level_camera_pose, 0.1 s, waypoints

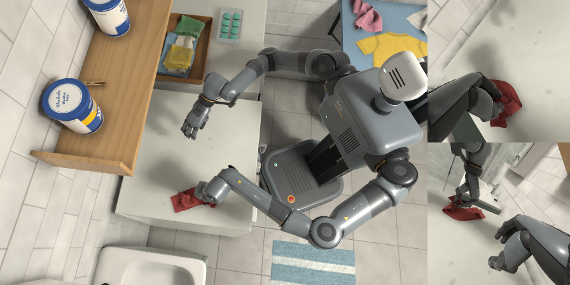R -70 1100 438, -12 98 -14, -61 -19 -77, 40, tips 17 19 123, 26 75 124, 6 75 124, -15 75 121. L -6 1185 196, 35 92 -17, 84 -39 -39, 0, tips 18 -44 121, 25 -60 125, 6 -59 125, -13 -52 121. Base. Camera 2095, 0 94 33, 100 0 0
R483775359488598486439481423040t500500500i500500500m500500500r500500500 L498796299535592483584461461000t500500500i500500500m500500500r500500500 B500500500

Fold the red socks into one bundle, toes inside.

R483775360488598486439481423040t500499500 L496799300546587481580450466000t503478489i498518493m500509496
